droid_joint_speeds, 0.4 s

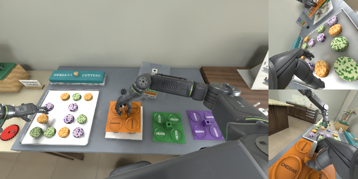R joints 50 38 -73 99 97 -58 -22, 390 -28 106, -44 13 -89, 26 97 2, 22, tips 14 21 104, 20 56 106, 5 55 105, -9 36 47, -18 35 43. L joints 48 63 -69 62 124 -54 -97, 510 429 53, 13 5 -99, -35 94 0, 74, tips 12 4 104, 20 -82 105, 5 -83 105, -8 -34 55, -18 -33 50. Torso joints 834. Base. Camera 126 -17 656, 58 -14 -80, -24 -97 0

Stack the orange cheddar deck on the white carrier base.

[-0.08, -0.05, -0.03, -0.14, -0.01, 0.05, -0.14, 0.91, 0.000, 0.000, 0.000, 0.000, 0.000, 0.000, 0.000, 0.000, 0.000, 0.000, 0.000, 0.000, 0.000, 0.000, 0.000, 0.00, 0.00, 0.00, 0.00, 0.00, 0.00, 0.00, 0.08, 0.000, 0.000, 0.000, 0.000, 0.000, 0.000, 0.000, 0.000, 0.000, 0.000, 0.000, 0.000, 0.000, 0.000, 0.000, 0.000, 0.000, 0.000, 0.000]
